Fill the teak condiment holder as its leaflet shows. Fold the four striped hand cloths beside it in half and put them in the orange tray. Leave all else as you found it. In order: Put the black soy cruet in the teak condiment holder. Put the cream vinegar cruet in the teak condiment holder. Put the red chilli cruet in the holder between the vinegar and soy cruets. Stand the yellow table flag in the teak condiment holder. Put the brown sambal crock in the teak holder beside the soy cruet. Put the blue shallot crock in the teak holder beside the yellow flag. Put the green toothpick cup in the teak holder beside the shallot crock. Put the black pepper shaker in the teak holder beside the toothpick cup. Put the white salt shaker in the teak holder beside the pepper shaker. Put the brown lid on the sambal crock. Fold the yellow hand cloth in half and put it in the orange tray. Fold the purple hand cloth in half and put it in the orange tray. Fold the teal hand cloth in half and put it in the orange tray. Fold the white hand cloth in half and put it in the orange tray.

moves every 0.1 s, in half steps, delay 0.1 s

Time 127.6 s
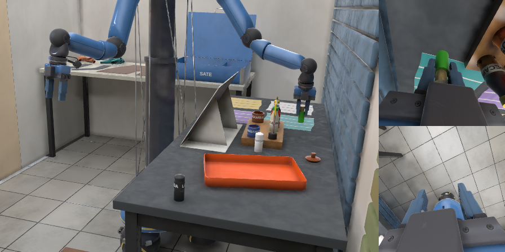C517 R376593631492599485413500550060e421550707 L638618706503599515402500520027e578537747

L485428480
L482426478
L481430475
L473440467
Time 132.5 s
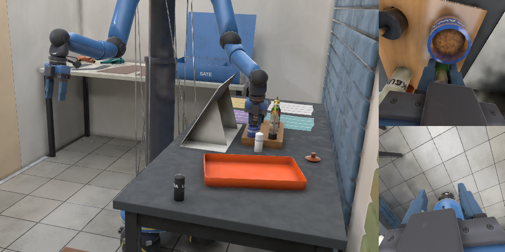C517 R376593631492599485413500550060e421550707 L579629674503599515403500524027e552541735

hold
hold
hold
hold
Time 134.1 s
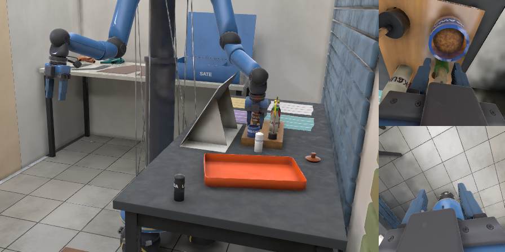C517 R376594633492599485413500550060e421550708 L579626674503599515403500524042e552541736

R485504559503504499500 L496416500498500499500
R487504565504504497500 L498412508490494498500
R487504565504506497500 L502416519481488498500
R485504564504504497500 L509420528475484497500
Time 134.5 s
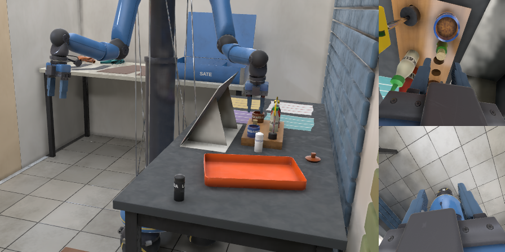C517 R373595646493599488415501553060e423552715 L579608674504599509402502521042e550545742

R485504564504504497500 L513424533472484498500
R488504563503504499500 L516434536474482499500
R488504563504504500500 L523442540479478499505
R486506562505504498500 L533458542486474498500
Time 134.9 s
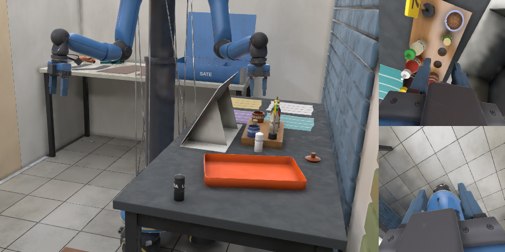C517 R370596660494599490417501556060e426554723 L582591682506599490400507506042e547552757

R486506562504506497500 L540474546490470498508
R487504560504506497500 L546482548492468498500
R486506562504504497500 L548484549492468498506
R486504562503504499500 L548486549492468498500
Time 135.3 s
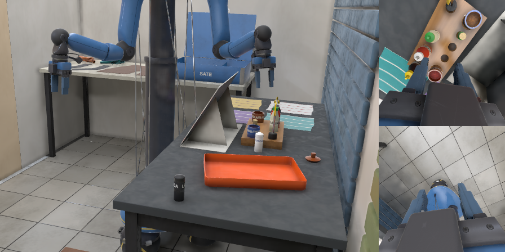C517 R367597674496600493419501559060e428555728 L591585692511598483402508483054e546554765

R488504563504504500500 L548484549492468498503
R486504562505504498500 L548484549492468498500
R486506562504504497500 L546484548492468498504
R486506562504504497500 L546486548492468498500
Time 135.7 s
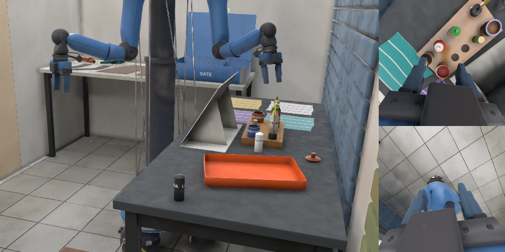C517 R364598688497600495421501561060e431556732 L602582703516597480409507459061e545555771

R486504562504506497500 L548486549492468498504
R486504562504506500500 L548484549494468499500
R488504563504504500500 L548484549494468499503
R488504563504504497500 L548486549492468498500
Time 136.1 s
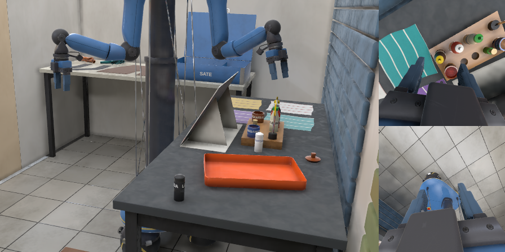C517 R361599702498600498423500564060e433556734 L612578714522595479422504437068e545555774

R487504560504504497500 L544486547492470498500
R489504546 L534488536495478497500
R493502528503502499500 L521492521496486498500
R497502512 L509496509
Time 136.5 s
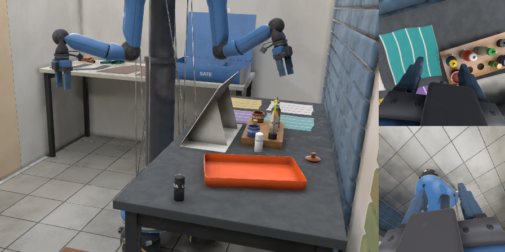C517 R358600713500600499425501566060e434556735 L621576723527594478436500423068e545555776

hold
hold
R500498500 L500500500
hold
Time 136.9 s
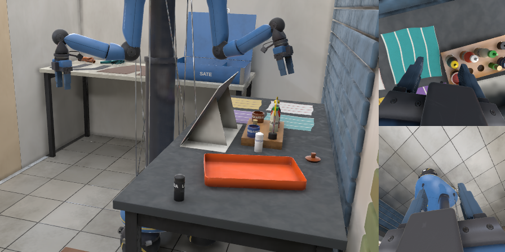C517 R358600714500600500425500567060e434556735 L621576724527594478437500422068e546555776

B500498503
B501494510
B502489517
B502484523
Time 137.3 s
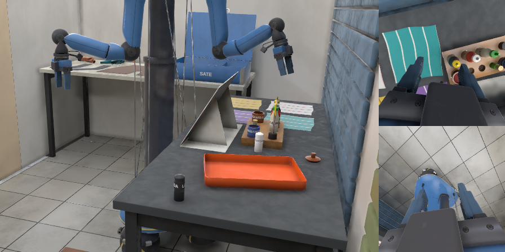C517 R358600711500600500424500565060e433556734 L621576726527594479439500421068e545555776

B502479529
B503475536
B505472543
B506468548
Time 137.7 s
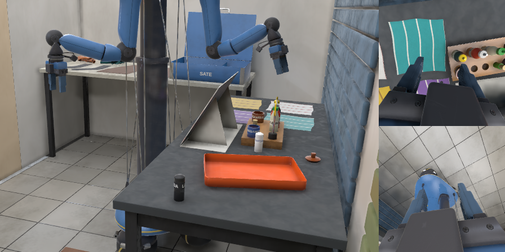C517 R357600694500600500418500557060e430556726 L617576735530594482447500415068e537555777

B506465553
B506462558
B507459563
B508455567
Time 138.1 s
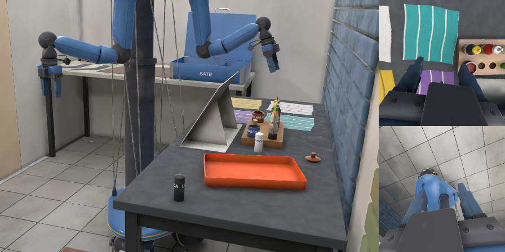C517 R360600665500600500409500542060e427556709 L610576749532594487462500408068e524555778

B509453571
B509451574
B510449577
B510448579
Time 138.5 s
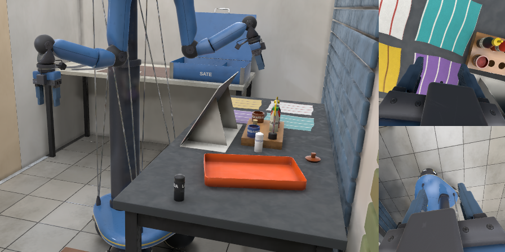C517 R371600628500600500402500521060e426556686 L595575766534594494484500401068e506555775

B510447581
B510446582
B511446582
B511446582
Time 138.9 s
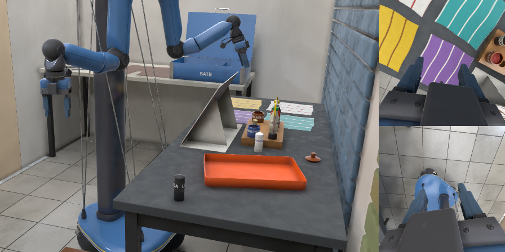C517 R393600590500600500400500496060e432556661 L576575780535594503509500400068e487555767

B510446581
B510447580
B510449579
B510450577
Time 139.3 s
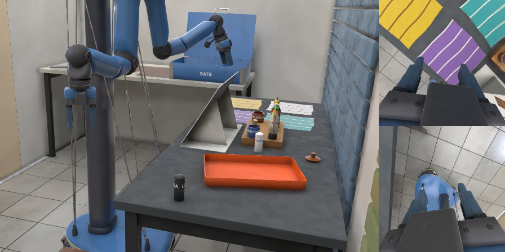C517 R424600559500600500404500471060e444556638 L553575789533594512534500406068e471555754

B509452573
B508454569
B508456566
B507459562
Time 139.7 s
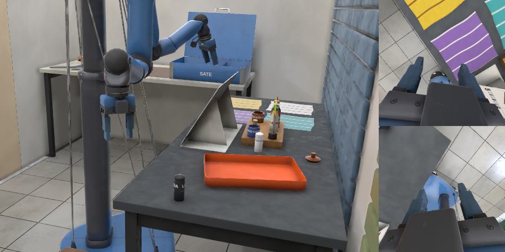C517 R458600540500600500413500450060e459556620 L532575792529594519554500416068e459555739

B506462557
B505466552
B505469547
B504473541
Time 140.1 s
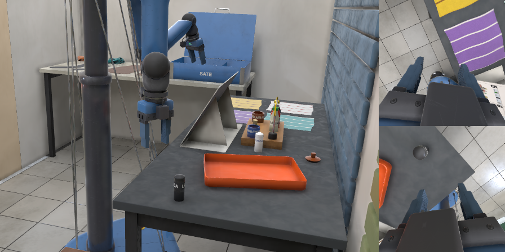C517 R486600530500600500423500436060e474556609 L515575791525594524568500426068e453555726

B503477534
B503482528
B502486522
B501490515
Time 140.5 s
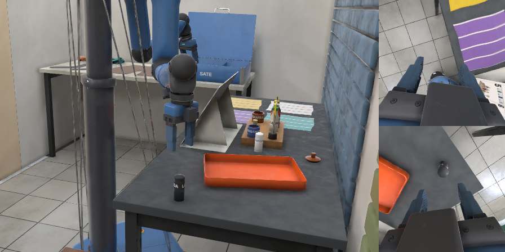C517 R503600526500600500430500429060e484556603 L506575789523594526575500433068e450555717

B500495508
hold
hold
hold
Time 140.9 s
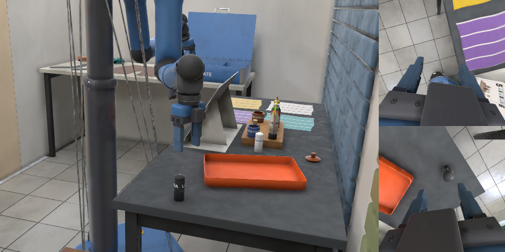C517 R506600526500600500432500427060e487556602 L504575789522594527576500435068e449555715

hold
hold
hold
R497514497
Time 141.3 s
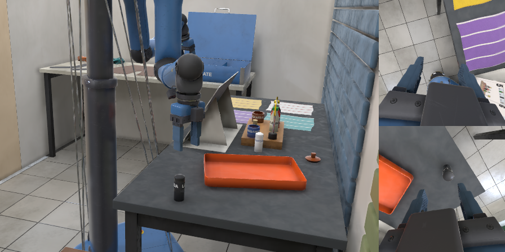C517 R506600526500600500432500427060e487556602 L504576789522594527576500435068e449555715

R493530497500502500497
R491546496
R489556495500504500500
R490562493
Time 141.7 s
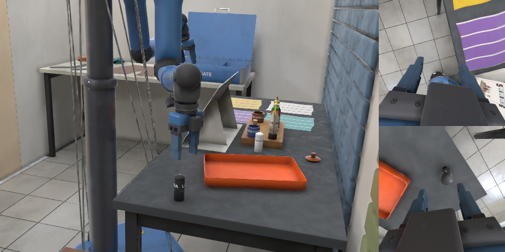C517 R505608525500600501431500428057e487556602 L504576789522594527576500435068e449555715

R490560493498504499497
R492544494
R495526498
R498510499499500502500
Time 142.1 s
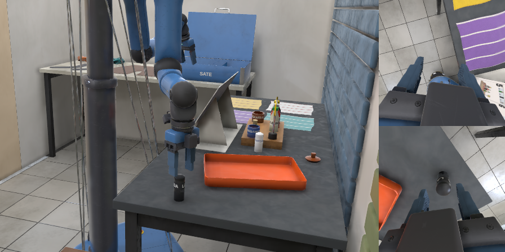C517 R503619524500600500429500430054e487556602 L504575789522594527576500435068e449555715

hold
hold
hold
R498510499500500500497
R498522499500500500493
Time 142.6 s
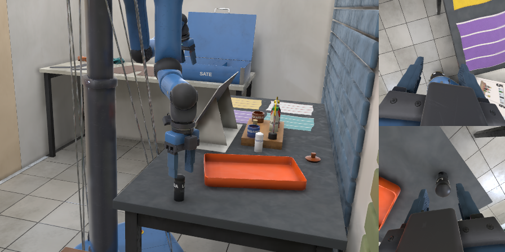C517 R503620524500600500429500430054e487556602 L504576789522594527576500435068e449555715

R500530500
R499534502501500498500
R499528502501502498495
R500518500
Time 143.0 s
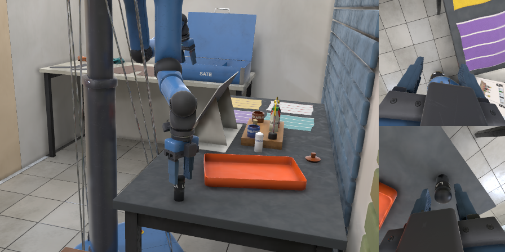C517 R502627524500600500429500430047e487556601 L504576789522594527576500435068e449555715

hold
hold
R500500500500500500494
hold
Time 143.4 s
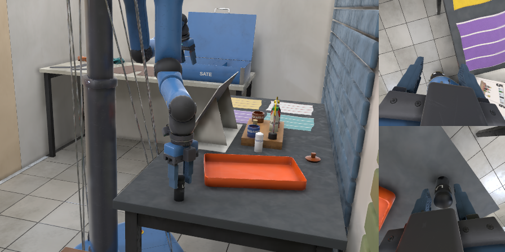C517 R502629524500600500428501430046e487556601 L504576789522594527576500435068e449555715

R500500500500500500494
hold
R500498500500500500494
hold
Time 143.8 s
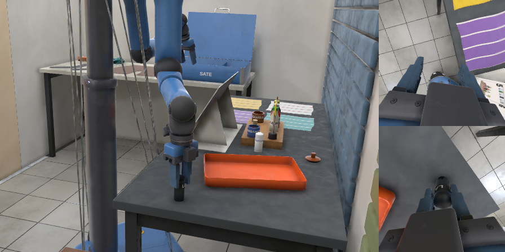C517 R502629524500600501428501430034e487556601 L504576789522594527576500435068e449555715

hold
R500500500500500500494
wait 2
R507480505500496500500
R515458511500492500500
R525440518500490500500
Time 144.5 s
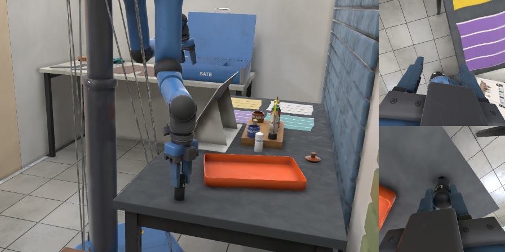C517 R503627524500600500429501430032e487556602 L504575789522594527576500435068e449555715

R535432524500486500500
R546444534500480500500
R558464543500476500500
R565482551500472500500
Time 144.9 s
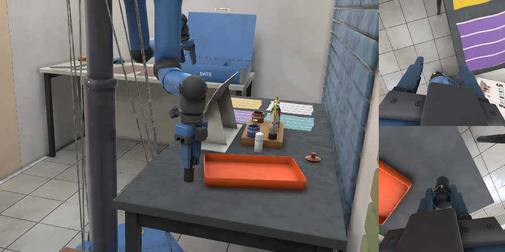C517 R511614530500600500437500422032e486556606 L504576789522594527576500435068e449555715

R571490553503472499500
R572494556503472499500
R572494556501470498500
R573494556501470498500
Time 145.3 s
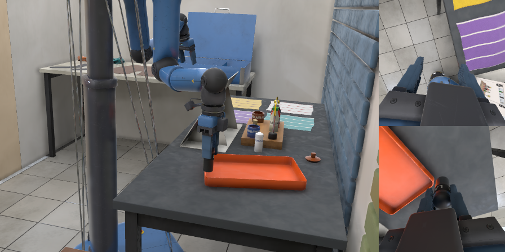C517 R526611541499600500455500410032e484556609 L504576789522594527576500435068e449555715

R574494555501470498500
R574494555500470500500
R574494555500472500500
R574494555503472499500
